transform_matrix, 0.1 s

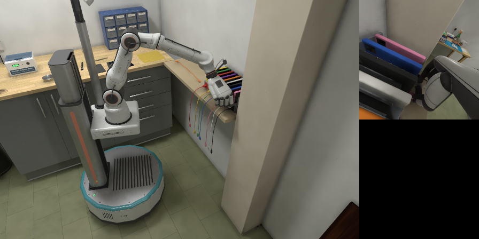R 705 -176 925, 21 10 -97, 27 -96 -4, 1, tips 24 50 155, 26 81 157, 9 64 89, -14 61 79, -32 59 72. Base. Camera 241 -1273 1728, 13 78 -61, 98 -18 -1
matrix: 0.939 0.273 0.208 0.705 0.256 -0.961 0.103 -0.176 0.228 -0.043 -0.973 0.925; gripper: 0.001; thumb: 0.024 0.050 0.155; index: 0.026 0.081 0.157; middle: 0.009 0.064 0.089; ring: -0.014 0.061 0.079; little: -0.032 0.059 0.072
base: 0.000 0.000 0.000

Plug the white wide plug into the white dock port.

matrix: 0.939 0.273 0.209 0.707 0.256 -0.961 0.103 -0.175 0.229 -0.043 -0.972 0.925; gripper: 0.000; thumb: 0.026 0.057 0.152; index: 0.027 0.074 0.153; ring: -0.014 0.060 0.080; little: -0.031 0.059 0.072
